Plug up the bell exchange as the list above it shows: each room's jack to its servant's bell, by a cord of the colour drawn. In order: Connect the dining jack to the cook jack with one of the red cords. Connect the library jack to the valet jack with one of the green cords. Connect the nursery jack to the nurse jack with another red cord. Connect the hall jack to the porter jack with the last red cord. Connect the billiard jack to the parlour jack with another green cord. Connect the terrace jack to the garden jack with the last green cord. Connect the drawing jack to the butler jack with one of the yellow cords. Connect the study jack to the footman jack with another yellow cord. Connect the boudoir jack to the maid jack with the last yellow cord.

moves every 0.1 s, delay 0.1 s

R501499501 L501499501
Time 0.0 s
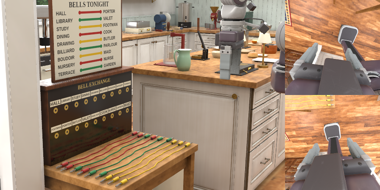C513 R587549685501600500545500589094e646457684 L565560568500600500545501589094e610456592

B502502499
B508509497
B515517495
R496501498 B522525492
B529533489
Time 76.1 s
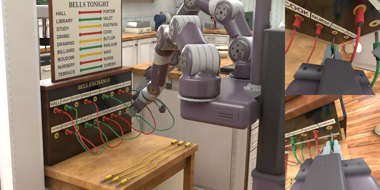C513 R498610739436570532556514582013e555506700 L488632727455566560553466578012e526541650

hold
hold
hold
hold
R499499498 L499500498
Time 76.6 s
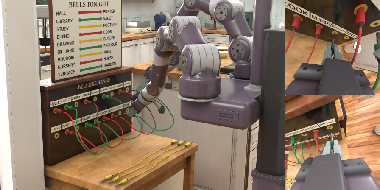C513 R498610739436570532556514582013e555506700 L488632727455566560553465577012e526541650

hold
hold
hold
hold
R494498501500499499500 L495498503
R488497504500498499500 L490498508500501500500
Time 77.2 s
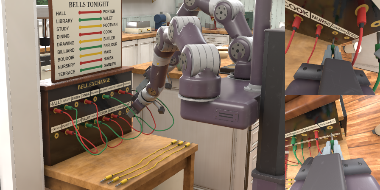C513 R497610739436570531556514582013e555507700 L488633727455566560553466577012e525542650

R487498506500498499500 L488499509
R488499507 L488499507
R487498508 L487499507500500500500
R486498508500500501500 L486499508
R486498508 L485497509
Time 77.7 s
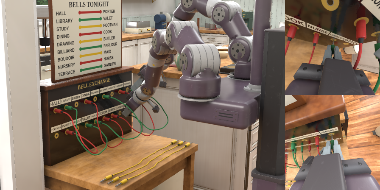C513 R491610743437571530554513583013e552508701 L482633732456567560554466577012e522545651

R484498509 L481497512
R483499510 L478497514
R483498510 L483499511
R485498509 L486500509
hold
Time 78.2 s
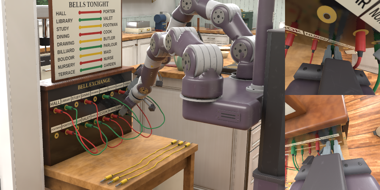C513 R486610746437572529554514583013e550511702 L477632735457567560554466577012e519548652

hold
hold
hold
hold
hold
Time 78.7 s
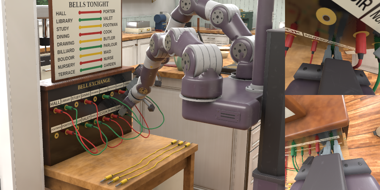C513 R486610746437572529554514583013e550511702 L477632735457567560554466577012e518548652

hold
hold
R496498501 L496499502
R500498498501500502514 L500499499501499501515
R501498498 L501499498
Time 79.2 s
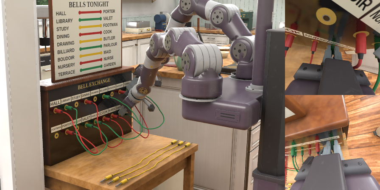C513 R486610746437572529554514583015e550510702 L477632735456567560554466577012e519547652

R502499497 L501499498501500500500
hold
L502497497
L507490490
R502497498 L513480482
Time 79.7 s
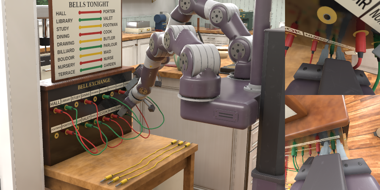C513 R486610746436571530554514583027e551510702 L478632734456566560554466577027e520544651

R510489494 L518471474
R520480488501501500500 L522465468
R529478481501506499500 L524463466
R534480476501511499500 L523464465
R531490475502515499500 L517468460498497500500
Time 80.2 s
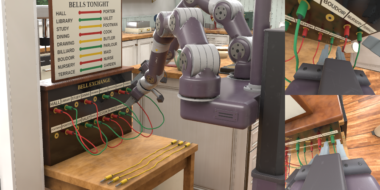C513 R494603741437571533557513581027e556502697 L488617721456566561554465577027e526525644

R525500477502517498500 L511473456497494501500
R523506478502518497500 L501484451496490502500
R523507478502519498500 L491493445495485503500
R524506478502519498500 L485499443494483503500
R525506477501519497500 L483500443493483503500
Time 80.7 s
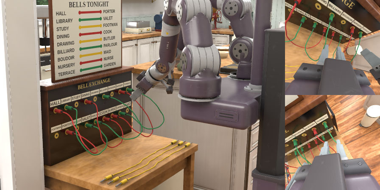C513 R510603728455571554582509557027e556497682 L491605694445568549541471587027e531506631

R525507477501519497500 L483501442493482503500
R524507477502518497500 L483501442493482502500
R524508478501519497500 L483502442493482502500
R523509479501519497500 L483501443493482502500
R521513482501518497500e477511485 L483501443492482501500e496498497
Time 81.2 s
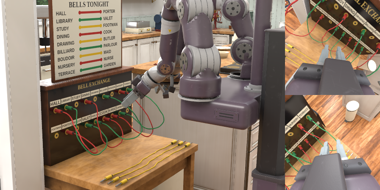C513 R523607717480571568597504525027e548499671 L482607663432570521512483598027e529502627

R519519485500519498500 L484501441492481500500e489499490
R516525489500519499500 L484502443493482500500e488499490
R515530492500519499500 L485504444493482500500e485501493
R512535496500518499500 L488508451494481500500e483506501
R510541499499518499500 L491515457495481499500
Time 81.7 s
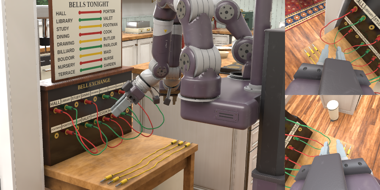C513 R532618711504570571600501493027e538509667 L473608636430571492483494598027e523502623

R509542500499518500500 L495522468496481499500
R509542500500518501500 L498529476497481500500
R509541501500517501500 L501534484498481501500
R509540500499517501500 L504538488500481500500
R507533500499514501500 L505539491500482500500
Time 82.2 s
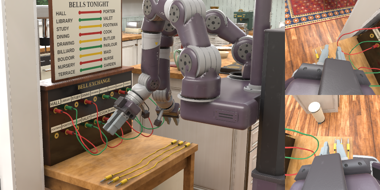C513 R536641711529570565591500459027e527532671 L470622620439571464450500586027e513515629

R505524500499510500500 L504539491500482500500
R504513499500505500500 L504540491500482500500
R502503499500501501500 L504538492501483500500
L504531494501486500500
L504523495501490500500
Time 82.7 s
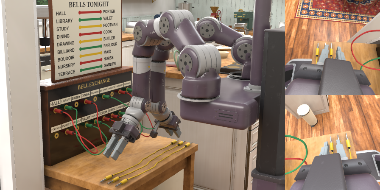C513 R539653711539570559583500445027e524543674 L471645616455570445423500564027e505537637

R500499499500500500500 L502512497501495500500
hold
hold
R501499500
L501499500
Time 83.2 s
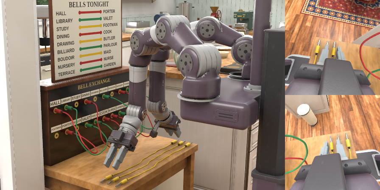C513 R539652711539571559583500445027e524543674 L472651615461571442417500556027e503543637

hold
R501499500 L501499500
L502499501
R501499500
hold
R501499500 L500499499
hold
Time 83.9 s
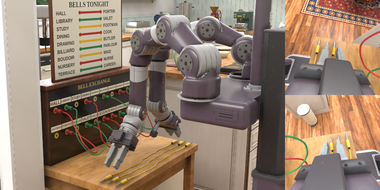C513 R539652711539571559583500445027e524543674 L472651615461571442417500556027e504543638

R499505501 L498504500
R496514503 L494514503
R496520504 L493521503
R497520502 L496521502
R499514500 L499515501500500501500
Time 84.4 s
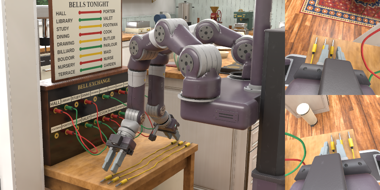C513 R537659713539570559583500445027e524551675 L470658616461571441417500556027e502551638

R501505499
L501500499
hold
R501500500500500500473 L500499499500500500473
hold
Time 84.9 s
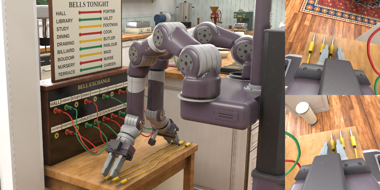C513 R537662713539571559583500445027e524552675 L469661616460570441417500556027e502553638

hold
hold
hold
hold
R504488498500499501500 L505486497500502500500
R508476495500497501500 L510474494500504500500
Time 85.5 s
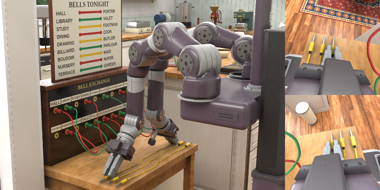C513 R537661713539571559584500445013e524552675 L469660616460570441417500556012e502553638

R511472491500491500500 L514473491500510500500
R511472490500486499500 L516475490500516500500
R505468492501483499500 L511470495499518500500
R499463496501483499500 L503463503499517500500
R492457500500484500500 L497455509499517500500
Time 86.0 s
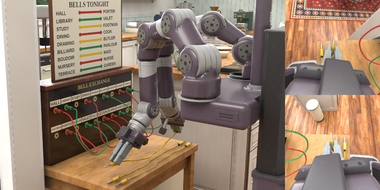C513 R541645709524571566594500466013e526537670 L476644613447571453434500575012e509537637

R488452502500485500500 L493450512500516500500
R487450502501485499500 L492448513500516500500
R485449502502484499500 L492449514499517500500
R482455500501484500500 L493458515500517501500
R477460497501483500500 L493466517501518501500
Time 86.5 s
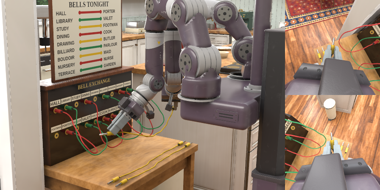C513 R532617709501571570600500499013e539507666 L472616621434571476465499594012e517507625

R472469493501483500500 L494476518501518501500
R468477490501483501500 L495484518502518501500
R464485488500483501500 L496490519503518500500
R462490485500482501500 L497495520503518500500
R461493484500482501500 L498497520503519500500
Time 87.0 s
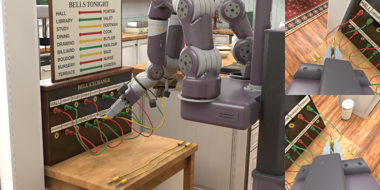C513 R514606704478571567595501531013e545498662 L469608631429571502499496600012e520500617

R461494483499482502500 L499498520504519499500
R461494483499482502500 L499498519504518499500
R462494483499482501500 L499498519503518499500
R461494483499482501500 L498499520503519499500
R461494483499482502500 L496501523503519499500
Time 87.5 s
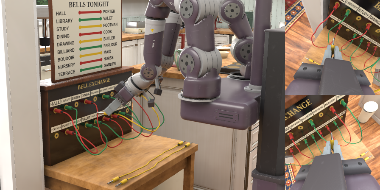C513 R495604695458571556581503558013e544498660 L468607641434570527530491595012e518500612

R462494483499482502500 L490509527504518498500
R461495484499482501500 L484518530503516498500
R459504491499484501500 L479526530502511499500
R459513498499487501500 L475532529502507500500
R468517504499492501500 L473536527501503500500
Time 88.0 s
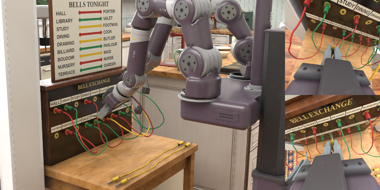C513 R473604688442571540560504580013e541501661 L460617656446570546554487583012e509509613

R480516507 L474535524
R492509505 L479528519
L486520513
L493510507
hold
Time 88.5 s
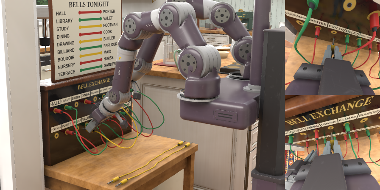C513 R465610690439570536556505583013e535509664 L448632667447570548556487582012e499528621

L500499500
hold
hold
hold
hold
R495499503500499499500 L494499503501500500500
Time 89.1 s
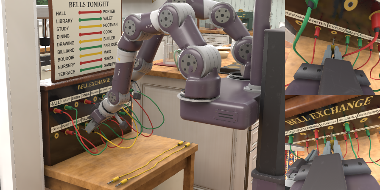C513 R465610691439571536556506583013e535509665 L447633668447570548556487582012e498529622

R490499507 L488499506
R488500509500499499500 L487500507
R488499509 L488499508
R488499509 L488499508
R488499509 L487498509
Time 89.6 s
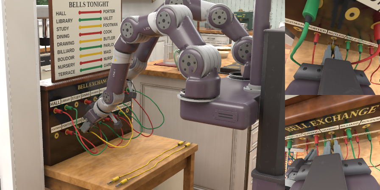C513 R459610694440572536555505583013e533511667 L442633671447570548556486582013e496531622

R487499509 L486498510501500501500
R486499509 L486499510
R486499510 L484498511
R484499511 L483499512
R486498510 L488499509
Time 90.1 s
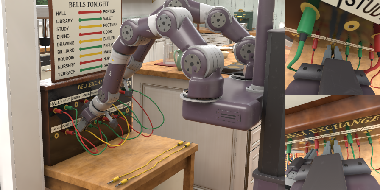C513 R455610697441573535555505584013e530514670 L437633674448571548556486582013e493534623

hold
hold
R491498506
hold
hold
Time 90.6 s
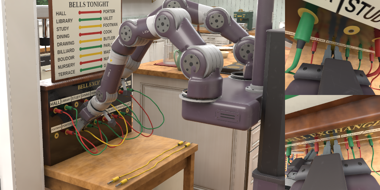C513 R454610698441573535555505584013e530514670 L436633674448571548556486582013e493534623

R496498503 L496498504
R500498500501500502515 L501498500502500502514
R501498499 L502499500501500502500
hold
hold
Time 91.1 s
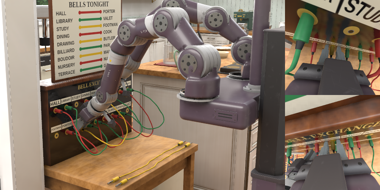C513 R454610698440572535555505583028e531513669 L436633675447570548556486582027e494533623

R504497498 L504496497
R512489494 L509489492
R521480491500502500500 L516479486
R535477492500506500500 L523469480
R546480495501510500500 L528464476
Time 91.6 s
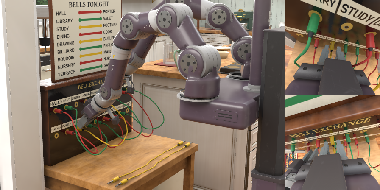C513 R460605695440572537557505582028e534508667 L441627670447569548556486582027e496528621

R550490502501514500500 L530462474
R549501510501518499500 L529463474500499500500
R549506514501519498500 L527467471499495500500
R547506513501519499500 L525473469498490500500
R549507513501520499500 L520483470497486501500
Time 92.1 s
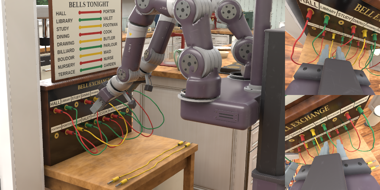C513 R488603699456571554580504560028e543499663 L458606653443569544549487586027e511503609

R550506513501520499500 L515494473497483501500
R549507513501520498500 L511500475497482501500
R549507513501520498500 L509502476496481501500
R548507512501519498500 L508503476496481501500
R547508512501519499500 L509502476496481501500
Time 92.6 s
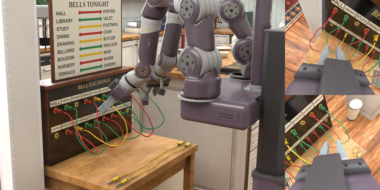C513 R512606705477571566595502532028e545498663 L463606641432570522522491597027e517500611

R543513510501520499500 L510502476496481500500
R538518507501520499500 L510503477497481500500
R532525504500520499500 L509504477497481500500
R525531502500519499500 L509506477496481500500
R519537500500518499500 L509510479497481500500
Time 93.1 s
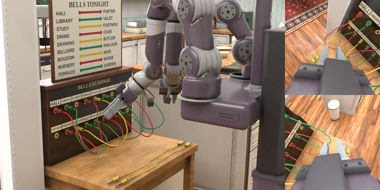C513 R533618710505570571600500493028e538508666 L469608628430571491484497599027e519501618

R516540499500519500500 L509515481498481500500
R515541498500519500500 L508522483498481500500
R514541497500518500500 L508527485498481500500
R514541497499518501500 L508533487499481500500
R513540497499517501500 L507537489500482500500
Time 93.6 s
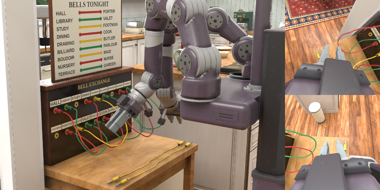C513 R540639709528570566592499461028e528527669 L472620620437570467453500588027e516510627

R511533498500514501500 L507539490500482500500
R508524498500510501500 L508540490501482500500
R504512498499506500500 L508540490501482500500
L507539490500483500500
L506532492500486500500
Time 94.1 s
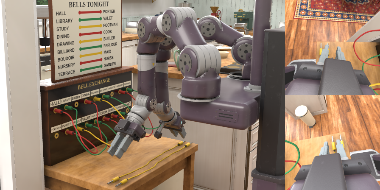C513 R544652708541570558582499443028e525543673 L476645614454570445423500564027e508537638

L505523494501490500500
L503512497501494499500
hold
hold
hold
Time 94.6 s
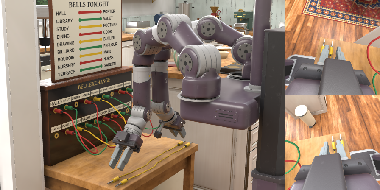C513 R544652708541570558582499443028e525542673 L477651613461571441417501556027e506543638

R502510501500499501500 L501510499501501501500
R502520501500498501500 L501520499
R501522501 L501521499
R501518500 L501517500
R501510499 L501509500
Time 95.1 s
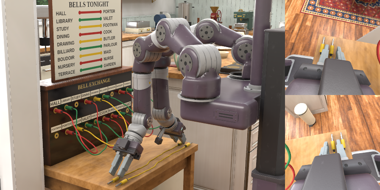C513 R544661709540571559583500444028e524551673 L477660612460571442417500556027e505551639

hold
L501500499
R500500499500500501473 L500500499500501500473
hold
L501499500
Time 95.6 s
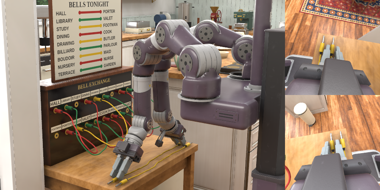C513 R544662708539571559583500444013e524552673 L477661612459571442418500557013e505552639

hold
hold
hold
R502487499500499500500 L503485498
R503472497500497500500 L504470498500503500500
R500460498500492500500 L501459501500509500500
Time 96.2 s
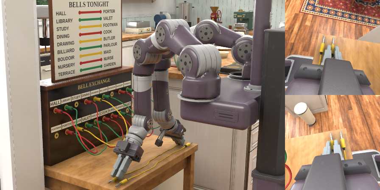C513 R544660708539571559584500445013e524550673 L477658612459571442418500557013e506550639

R494454500501487500500 L497454505500514501500
R489452501501484499500 L494453508500517501500
R487454502501483499500 L493455510499518500500
R486455503501482499500 L492455511499518500500e515458482
R486455503501482500500 L493456510499518500500
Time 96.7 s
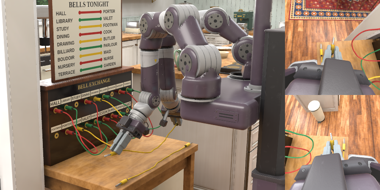C513 R539634709520571567596501470013e531521668 L475632616444571458439499579013e513521632

R485455501501481500500 L493457510500519501500
R484457499501482500500 L493461509500518501500
R479462495501482500500 L491469508500518501500
R473469490501482500500 L490476508501519501500
R465477484501482500500 L489482508502519501500
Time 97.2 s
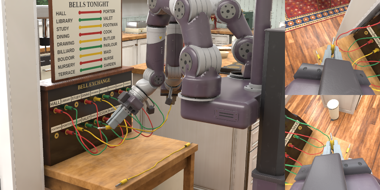C513 R531614708498571571600501502013e541504665 L471614621433571477467499594013e518506622

R460484478500482500500 L489488507502518500500
R455489473500482501500 L489493506503518500500
R454493471500482501500 L490496505503518500500
R454495471499482502500 L490497506503518500500
R453494470499482502500 L490498506504519500500
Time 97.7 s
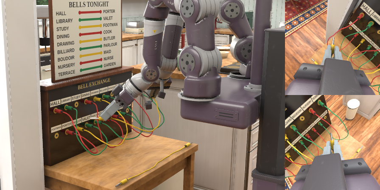C513 R508606696475570567594501535013e543499657 L465608625429570505501495600013e517501610

R454494470499482501500 L490498506504519499500
R453494470499482501500 L490497506503518499500
R453494471499482502500 L489498507503518499500
R454494471499482502500 L488501509503519499500
R453494470499482501500 L482509514503518499500
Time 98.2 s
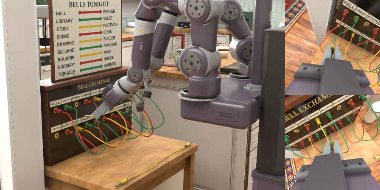C513 R479603679451570552575503566013e539501651 L457607628438570535539489591013e511502597

R453496472499482501500 L476518519503516499500
R453505478499486501500 L473527523502510499500
R455513484499490501500 L472534525501504500500
R465517492 L470536523
R476515498499498501500 L470534518
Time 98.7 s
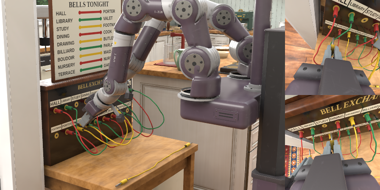C513 R454606666440571538557504582013e530512649 L442621639447570548556486582013e494519602

R489508499 L475527510500500500500
L480519504
L489509500
R502499501 L497502500
hold
